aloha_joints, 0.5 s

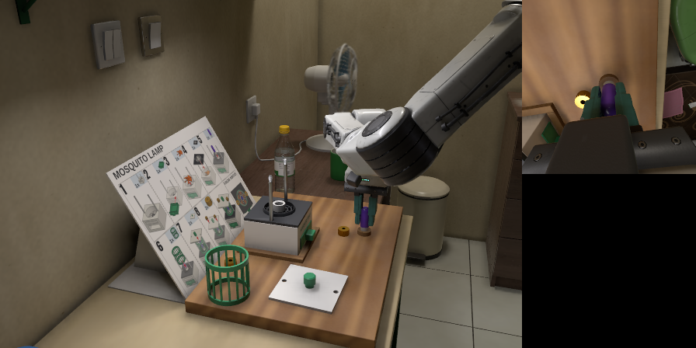R joints -22 54 111 105 -49 -83 21, 562 -247 828, 0 0 -100, -91 40 0, 20. Torso joints 546. Base. Camera 857 765 1359, -5 -93 -37, -100 6 -3
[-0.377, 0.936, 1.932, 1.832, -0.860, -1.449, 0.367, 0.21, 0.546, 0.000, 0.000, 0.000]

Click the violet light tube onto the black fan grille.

[-0.376, 0.966, 1.892, 1.893, -0.897, -1.504, 0.346, 0.11, 0.547, 0.000, 0.000, 0.000]
